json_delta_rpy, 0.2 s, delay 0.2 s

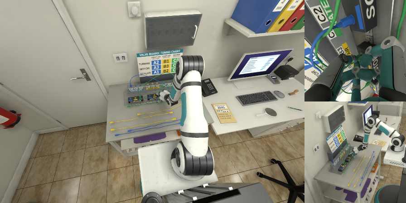R 688 -47 910, 82 14 -55, -29 94 -20, 14, tips 0 -2 144, 26 -8 108, 16 21 108, -5 16 147, 20 7 93. Base. Camera 15 172 1732, 58 -12 -81, -20 -98 0

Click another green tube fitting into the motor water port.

{"arm": {"position": {"x": -0.2, "y": -0.2, "z": -0.5}, "grip": 0.08}}
